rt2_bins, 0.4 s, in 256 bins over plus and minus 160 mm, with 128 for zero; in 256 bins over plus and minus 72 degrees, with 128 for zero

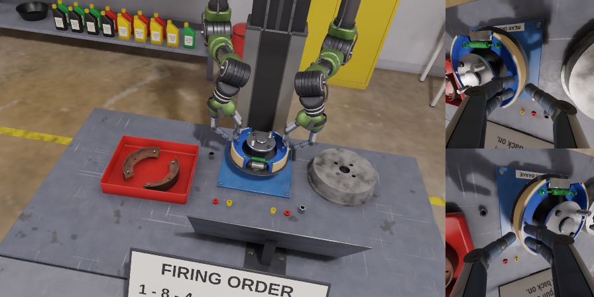R 418 -108 990, 0 33 -94, -10 94 33, 12, tips 0 -15 144, 12 15 146, -12 14 146. L 416 103 990, -1 -32 -95, 11 94 -32, 16, tips 0 17 146, 12 -16 146, -12 -16 146. Base. Camera 1408 -45 1821, -74 -6 -67, -15 99 7

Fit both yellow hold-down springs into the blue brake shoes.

0 136 133 135 113 122 181 222 128 127 129 128 129 128 128 128 128 136 121 135 142 121 73 222 128 128 128 128 128 128 128 128 128 128 128 128
